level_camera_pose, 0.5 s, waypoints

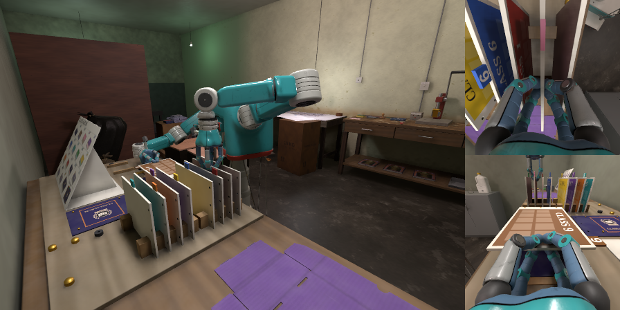R -355 333 955, 64 6 -77, -57 70 -43, 3, tips 0 -8 122, 8 0 123, 0 9 123, -9 0 123. L -76 253 674, 0 100 0, 7 0 100, 4, tips 0 8 122, 9 0 123, 0 -9 123, -9 0 123. Base. Camera 410, 0 30 95, 100 1 0
R411583489564506423443570457003t500500500i500500500m500500500r500500500 L481563418500600500507500600004t500500500i500500500m500500500r500500500 B500500500

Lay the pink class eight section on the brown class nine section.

R411587489563514424439570462000t500522484i467501469m499466471r533501472 L481563418500600500507500600000t500478483i467500471m500532471r533500470
